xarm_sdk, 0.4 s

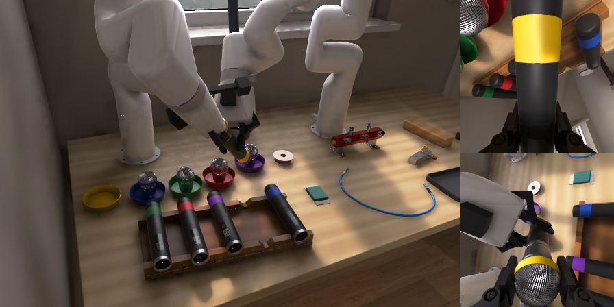R 371 -177 239, -47 51 -72, 87 14 -47, 46. L 319 -121 162, 66 -23 -72, 53 82 22, 34. Camera 1023 -362 585, -81 27 -52, 30 95 4
right.set_servo_cartesian([371.2, -177.4, 239.1, -147.2, -30.5, 81.1])
right.set_gripper_position(443)
left.set_servo_cartesian([319.4, -121.2, 161.9, 162.9, 41.3, 135.3])
left.set_gripper_position(329)

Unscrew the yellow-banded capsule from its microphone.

right.set_servo_cartesian([373.0, -178.4, 241.4, -191.8, -42.1, 149.9])
right.set_gripper_position(356)
left.set_servo_cartesian([318.4, -121.2, 162.1, 162.8, 41.0, 135.1])
left.set_gripper_position(0)
